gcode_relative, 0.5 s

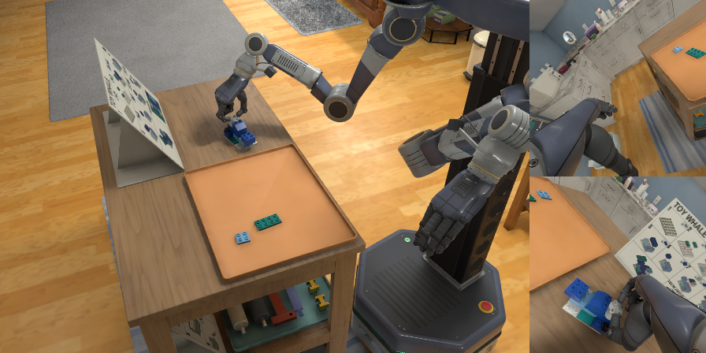R 449 -505 61, 0 0 -100, 100 6 0, 11, tips 17 28 107, 18 65 108, 7 44 70, -10 41 60, -22 39 55. L 382 238 180, 0 0 -100, -100 0 0, 96, tips 15 12 123, 21 -106 124, 4 -106 125, -13 -107 122, -28 -104 102. Camera 1009 638 920, -38 -65 -65, -84 53 -5

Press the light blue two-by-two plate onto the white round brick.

T1 G91 G1 X3.7 Y7.0 Z10.1 A0.0 B0.0 C0.0 S11.5
T1 M100 (middle) 0.0 0.1 1.6
T1 M100 (ring) 0.1 0.3 2.5
T1 M100 (little) 0.5 0.5 1.3
